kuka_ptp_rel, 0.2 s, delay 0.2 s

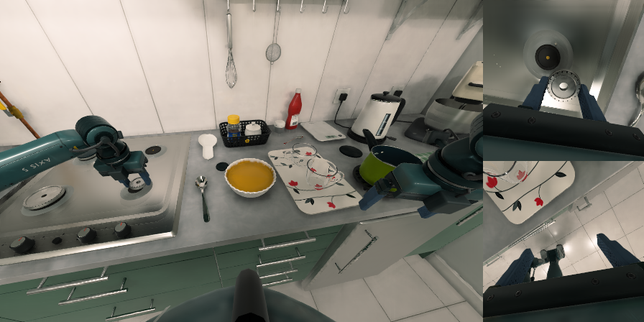R joints 98 84 -81 134 -88 95 58, 341 -322 155, 20 -3 -98, -13 -99 0, 110. L joints 72 67 -70 106 -105 88 49, 475 356 72, 20 6 -98, 21 -98 -2, 52. Torso joints 411. Base. Head 2 38. Camera 116 3 452, 79 3 -62, 4 -100 0

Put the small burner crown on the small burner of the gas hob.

R: PTP_REL {A1 0.00, A2 -0.05, A3 0.00, A4 -0.02, A5 -0.01, A6 0.01, A7 0.02}
L: PTP_REL {A1 -0.37, A2 0.02, A3 -0.07, A4 -1.62, A5 -0.16, A6 -0.80, A7 -1.53}
L: GRIP(42.1)
